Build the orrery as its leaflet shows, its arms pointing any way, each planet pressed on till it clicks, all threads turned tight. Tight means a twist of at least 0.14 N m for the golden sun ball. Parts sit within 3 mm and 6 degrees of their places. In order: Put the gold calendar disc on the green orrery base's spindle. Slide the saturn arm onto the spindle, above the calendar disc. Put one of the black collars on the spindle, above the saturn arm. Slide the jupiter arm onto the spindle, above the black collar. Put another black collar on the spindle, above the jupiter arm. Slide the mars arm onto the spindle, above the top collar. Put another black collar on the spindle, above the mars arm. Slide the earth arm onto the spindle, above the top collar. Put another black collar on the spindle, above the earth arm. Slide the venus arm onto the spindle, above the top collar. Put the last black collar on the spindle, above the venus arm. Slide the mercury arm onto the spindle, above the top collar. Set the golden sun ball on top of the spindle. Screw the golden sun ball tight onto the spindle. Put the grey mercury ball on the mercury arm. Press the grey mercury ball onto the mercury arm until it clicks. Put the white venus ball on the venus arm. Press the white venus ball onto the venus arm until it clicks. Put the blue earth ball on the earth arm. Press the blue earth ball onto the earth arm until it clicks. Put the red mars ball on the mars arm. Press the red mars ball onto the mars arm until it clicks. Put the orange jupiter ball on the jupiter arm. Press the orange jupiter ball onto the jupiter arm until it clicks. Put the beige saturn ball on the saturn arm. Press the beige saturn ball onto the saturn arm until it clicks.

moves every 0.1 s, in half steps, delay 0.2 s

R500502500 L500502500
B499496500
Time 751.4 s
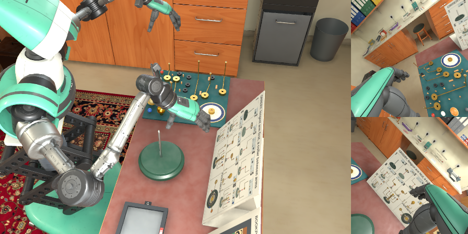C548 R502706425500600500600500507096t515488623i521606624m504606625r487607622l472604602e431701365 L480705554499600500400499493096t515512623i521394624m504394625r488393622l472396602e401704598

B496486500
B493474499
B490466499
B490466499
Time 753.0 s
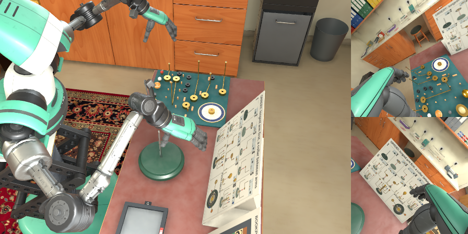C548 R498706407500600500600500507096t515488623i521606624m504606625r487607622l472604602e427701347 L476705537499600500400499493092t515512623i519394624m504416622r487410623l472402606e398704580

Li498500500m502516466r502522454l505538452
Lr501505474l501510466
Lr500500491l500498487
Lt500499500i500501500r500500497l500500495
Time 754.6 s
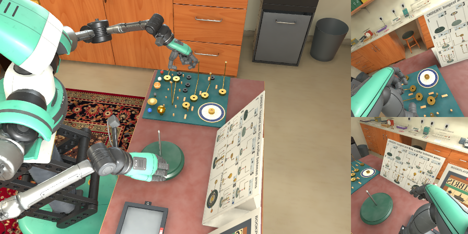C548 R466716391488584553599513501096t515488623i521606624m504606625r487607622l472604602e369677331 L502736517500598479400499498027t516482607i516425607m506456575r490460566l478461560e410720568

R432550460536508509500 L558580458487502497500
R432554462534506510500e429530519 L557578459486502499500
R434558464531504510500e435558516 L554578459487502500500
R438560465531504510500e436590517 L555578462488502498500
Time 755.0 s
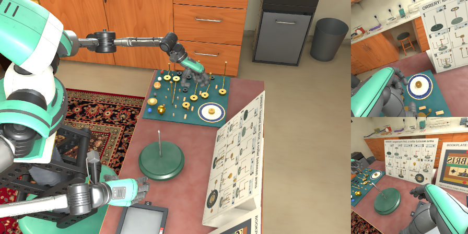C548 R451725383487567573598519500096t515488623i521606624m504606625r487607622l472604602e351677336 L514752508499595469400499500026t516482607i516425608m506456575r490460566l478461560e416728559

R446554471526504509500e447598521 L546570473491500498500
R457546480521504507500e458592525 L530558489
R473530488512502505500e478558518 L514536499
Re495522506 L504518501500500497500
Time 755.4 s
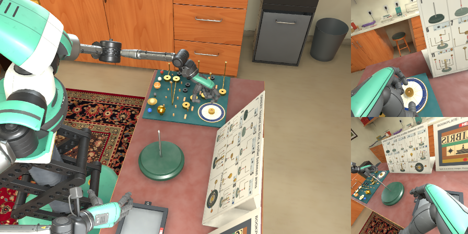C548 R440735378487550585597525501096t515488623i521606624m504606625r487607622l472604602e339697341 L524766502499593463400499501026t516481607i516425608m506456575r490460566l478461560e421732550

R497504500
hold
hold
hold
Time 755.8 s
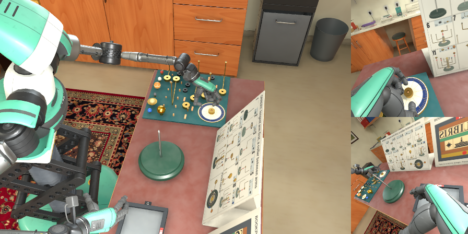C548 R439737377486549586597526501096t515488623i521606624m504606625r487607622l472604602e338700342 L524768502500593463400500501026t516481607i516425608m506456574r490460566l478461560e421732549

L500502503
hold
R502504501
hold
R500502500502500501500
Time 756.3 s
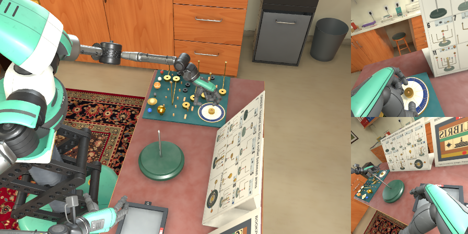C548 R439737377486549586597526501096t515488623i521606624m504606625r487607622l472604602e338699342 L524768502500593463400500501026t516481607i516425608m506456574r490460566l478461560e421732549

hold
L504506501
L513522503
L523538503499500502500
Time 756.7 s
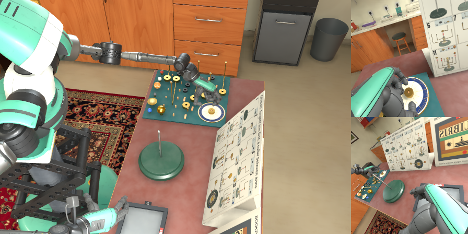C548 R439737377486548587597526501096t515488623i521606624m504606625r487607622l472604602e339699341 L525769502500593463400500500026t516481607i516425608m506456574r490460566l478461560e421732549

L523544503
L519542502t501497500i500502500
L509538502t501497499i501504499m500500499r500500499
L502528501t501500500i500501500m500501500r500499500
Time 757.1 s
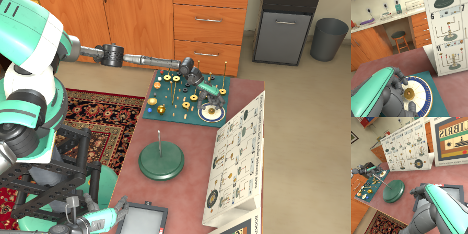C548 R439737377486548587597526501096t515488623i521606624m504606625r487607622l472604602e339699341 L529777503499592462400499501025t516481607i516426608m506456574r490460566l478461560e424733544

L499516502t500499499i500502499
Lt500493498i501507498m500500498r500499498l501499498
L500506500t500487497i502513496m500500497r500500497l501499497
Lt500500501i500498501m500500501r500501500l501500501
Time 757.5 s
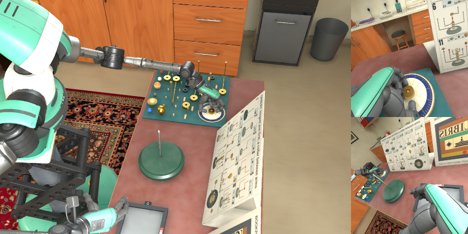C548 R439737377486548587597526501096t515488623i521606624m504606625r487607622l472604602e339699341 L529780503499593462400499500020t517478606i517430607m506457574r490459566l478461559e424734543

Lt500501502i499497502m500500502
L501504498t500502501i500501501m500500502l500500502
Lt500497499i501508498m500500498r500499498l500499498
Lt500492498i502512496m500500497r500500497l501500497
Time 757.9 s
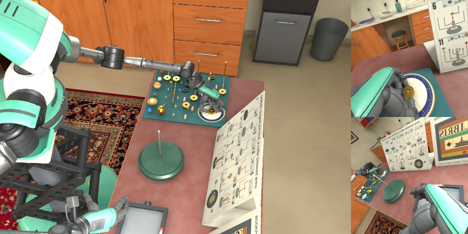C548 R439737377486548587597526501096t515488623i521606624m504606625r487607622l472604602e339699341 L530780503499593462400499500015t517474606i517431607m506457574r490460566l479461560e424733543

Lt501491497i502510496m500500497r500500497l501500497
Lt501491498i502510497m500500497r500500497l501500498
Li502510496m500500497r500500497l500500498
Lm500500497l500500498
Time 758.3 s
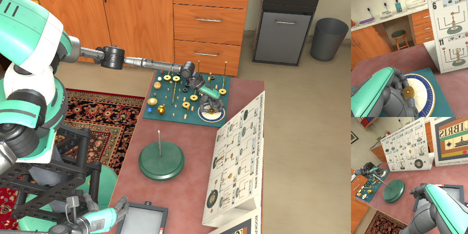C548 R439737377486548587597526501096t515488623i521606624m504606625r487607622l472604602e339699341 L530780503499593462400499500012t518473605i518435607m506457570r490460562l479461556e424733543

Lt500491497m500500497r500500497l500500498
hold
L500500497m500500497r500499497l500499498
L500484497
L495462493498502499500
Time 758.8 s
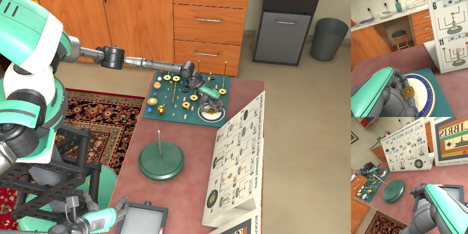C548 R439737377486548587597526501096t515488623i521606624m504606625r487607622l472604602e339699341 L530780503499593462400499500012t518472606i518435607m506457566r490460559l479460554e424733543

L484436482498510499500t501490496i502512495m500499498r500499499l500499498e499482523
L468428463500518500500e498482524
L457428452500524500500e499486520
L449434442500526500500m500499499r499499499e499488514
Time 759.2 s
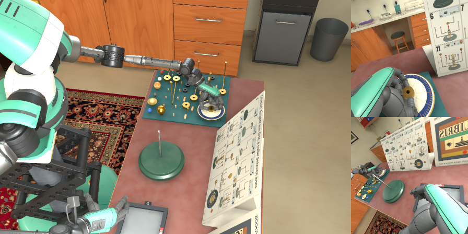C548 R439737377486548587597526501096t515488623i521606624m504606625r487607622l472604602e339699341 L527771500498592462400500505011t517472606i518435608m506456564r490459557l478459552e424731546

L449436440500528500500
L447436438500530500500
L447436438500530500500
L447434438500530500500
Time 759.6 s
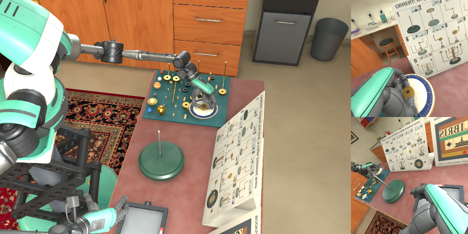C548 R439737377486548587597526501096t515488623i521606624m504606625r487607622l472604602e339699341 L517757488491593463403500524012t517472606i518435608m506455563r490458556l478459551e423729548

L447436438499530502500
L447436438499530502500
L447436438500530500500
L447438438500528500500
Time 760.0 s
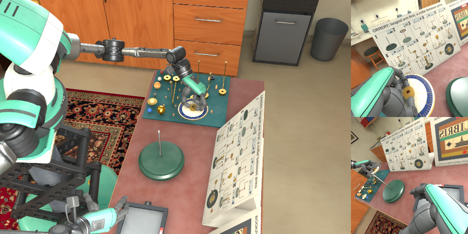C548 R439737377486548587597526501096t515488623i521606624m504606625r487607622l472604602e339699341 L505744475483593466410500544012t517472606i518435608m506455562r490458556l478459551e426727547

L447444438500526500500
L450456441500522500500
L457478452500514500500
L468494463
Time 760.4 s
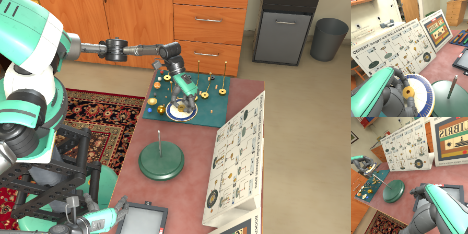C548 R439737377486548587597526501096t515488623i521606624m504606625r487607622l472604602e339699341 L494731462477593470421500561012t517472606i518435608m506455562r490458556l478459551e431723542

L484500482499502502500
hold
Lt502490496i501512494r500499500
hold
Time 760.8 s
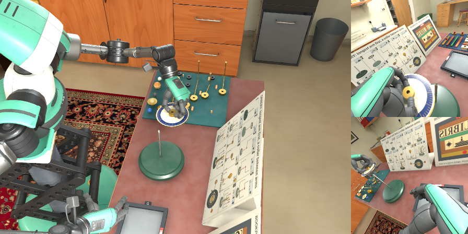C548 R439737377486548587597526501096t515488623i521606624m504606625r487607622l472604602e339699341 L489729455476593471424500565012t517472606i518435608m506455562r490458556l478459551e431724540

L495502496
L484504479
L472506464
L466508454
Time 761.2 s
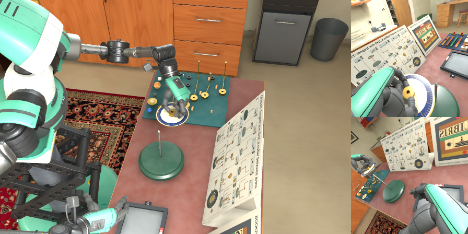C548 R439737377486548587597526501096t515488623i521606624m504606625r487607622l472604602e339699341 L488729455475593471424500565012t517472607i517435608m506455562r490457556l478459551e431724540

L461508450e507502485
L463508451
L468508460
L479508472
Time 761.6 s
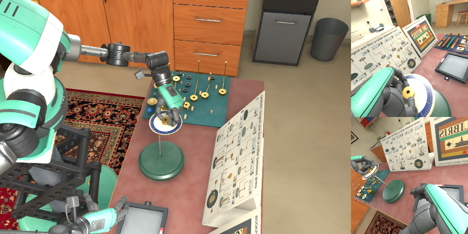C548 R439737377486548587597526501096t515488623i521606624m504606625r487607622l472604602e339700341 L481731444475593471424500565012t518472607i517435608m506455562r490457556l478459551e432726536

L489510485
L495510496
L498510499
L500512500
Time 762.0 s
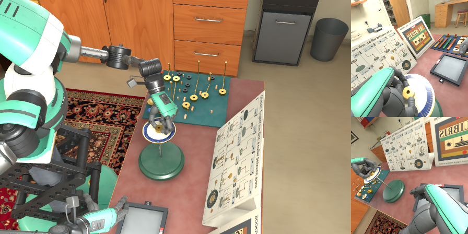C548 R439737377486548587597526501096t515488623i521606624m504606625r487607622l472604602e339700341 L477733439476593471424500565012t518472607i517435608m506455562r490457556l478459551e432727535

L500512500
hold
hold
L500524500
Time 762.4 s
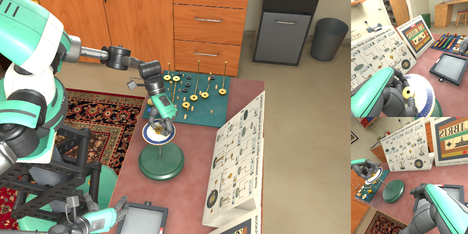C548 R439737377486548587597526501096t515488623i521606624m504606625r487607622l472604602e339700341 L477735439475592471424500565012t518472607i517435608m506455562r490457556l478459551e432728535

L500548500
L501566498
L501570498
L501574498
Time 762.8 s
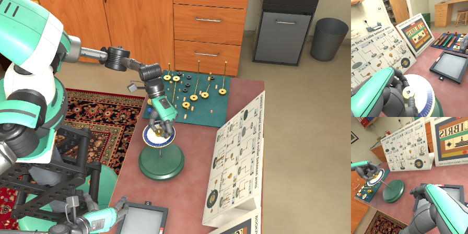C548 R439737377486548587597526501096t515488623i521606624m504606625r487607622l472604602e339700341 L477741440475592471424500565012t518472607i517436608m506455562r490457556l478459551e429731536

L500574497
L501574498
L501574498
L501572498
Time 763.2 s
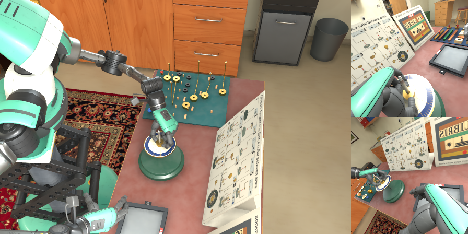C548 R439737377486548586597526501096t515488623i521606624m504606625r487607622l472604602e339700341 L477756440475592471424500565012t518472607i518436608m506455562r490457556l478459551e424737537

L501566498
L501550498
L501532498t501491496i502508496
L500516497t500497499i500503499
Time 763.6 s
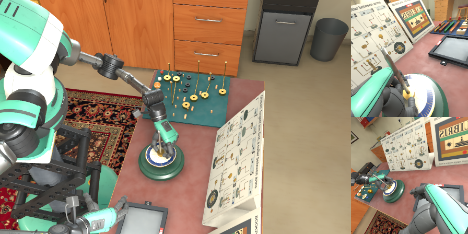C548 R439737377486548587597526501096t515488623i521606624m504606625r487607622l472604602e338700341 L477771440475592471424500565012t518472607i518436608m506455562r490457556l478459551e421741536

Lt499500500i500499500
L500508497t499502500
Lt499503500i500498500
L500504500t499503500i499497500
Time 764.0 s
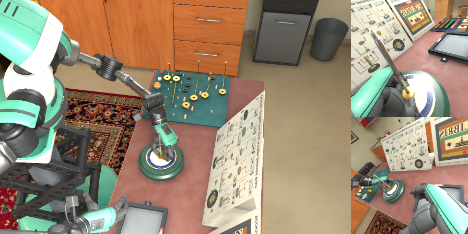C548 R438737377486548587597526501096t515488623i521606624m504606625r487607622l472604602e339700341 L477773440476592471424501565013t519473607i517435608m506455562r490457556l478459551e420742536

L500498500t499506502i499493500m500501502r500501501l500501501
L500490500t498506501i499493500m500501506r500502504l501502503
L500482500t499504500i500496500r500501503l501502505e509486505
L499486502t500499499i500499500m500500506r500501507
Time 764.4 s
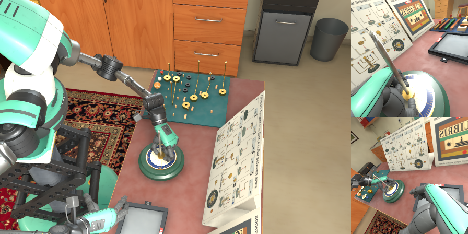C548 R439737377486548587597526501096t515488623i521606624m504606625r487607622l472604602e339700341 L477772439475593471424500565020t517478607i517430608m506455563r490458557l478459551e421742536

Lt500498499m500500506
Ll500500502
Lm500500504r500500502l500500502
L503500503r500500502
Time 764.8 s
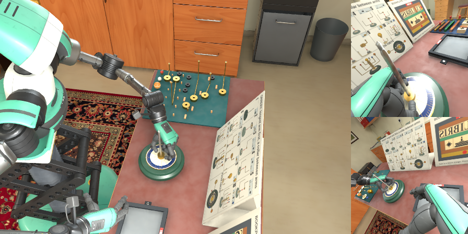C548 R439737377486548587597526501096t515488623i521606624m504606625r487607622l472604602e339699341 L477770439475593471424500565022t517479606i517428608m506456572r490460564l479461556e421740537

L514496517l501500502
L530490535
L542488553500502500500l500500502
L550490565500504500500l500500501
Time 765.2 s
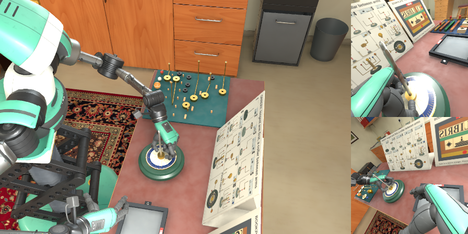C548 R439737377486548587597526501096t515488623i521606624m504606625r487607622l472604602e339699341 L479769442476593471424500565021t517478606i517428608m506456574r490459566l479461558e422739538

L551492576503508500500
L552494585503510500500
L553496590503510497500
L545498587503510497500
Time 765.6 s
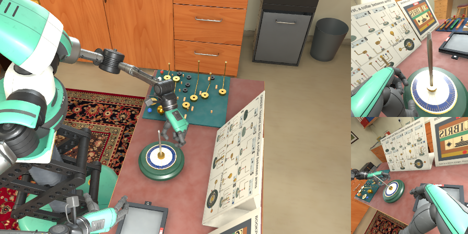C548 R439737377486548587597526501096t515488623i521606624m504606625r487607622l472604602e339699341 L489767457475593473427500568021t517478606i517428608m506456574r490459566l479461559e423735543

L525498554
L508500519500502500500
hold
hold
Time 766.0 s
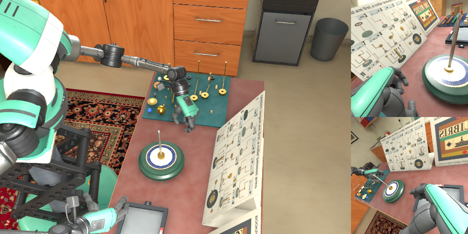C548 R439737377486548587597526501096t515488623i521606624m504606625r487607622l472604602e339699341 L497766471475594475430500572021t517478606i517428608m506456574r490459566l479461559e423732545

hold
L500502500
Lt500500501i499499502
Lt501505509i498493510
Lt501516516i498480516
Lt501527516i499473514
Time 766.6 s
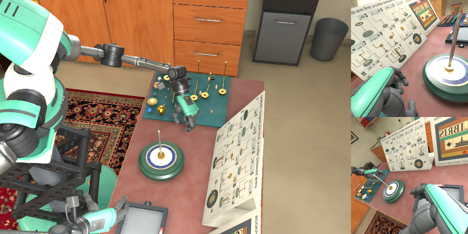C548 R439737377486548587597526501096t515488623i521606624m504606625r487607622l472604602e339699341 L497766471475594475430500572022t517478607i516427609m506456574r490459566l479461559e423732545

Lt498528508i501478506
Lt499518501
Lt498507499i501495499
Lt499503499
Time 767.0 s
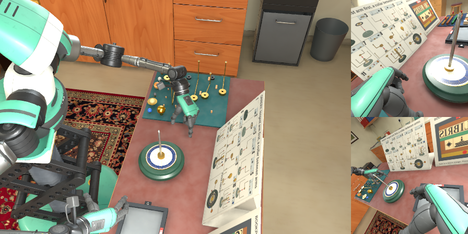C548 R439737377486548587597526501096t515488623i521606624m504606625r487607622l472604602e339699341 L497766471475594475430500572065t517507624i515398625m506456574r490459566l479461559e423732545

hold
L503496505500502500500t499491501i499506501
L513484519t500485501i500512501
L527478540501504498500t500484501i500516501
